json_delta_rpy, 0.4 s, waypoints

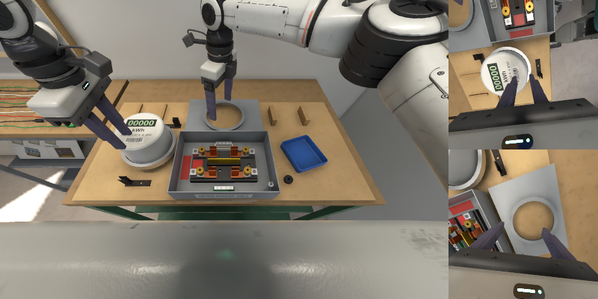R 557 12 108, 0 1 -100, 89 -45 -1, 105. L 374 264 164, 1 0 -100, -100 1 -1, 34. Base. Head 0 57. Camera 140 0 474, 54 0 -84, 0 -100 0

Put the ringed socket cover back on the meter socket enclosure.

{"right": {"position": {"x": 31.7, "y": -11.9, "z": -35.9}, "rotation": {"roll": 0.0, "pitch": -0.3, "yaw": 26.3}}, "left": {"position": {"x": 0.2, "y": -0.1, "z": -0.2}}, "head": {"pan": 0.0, "tilt": -0.1}}
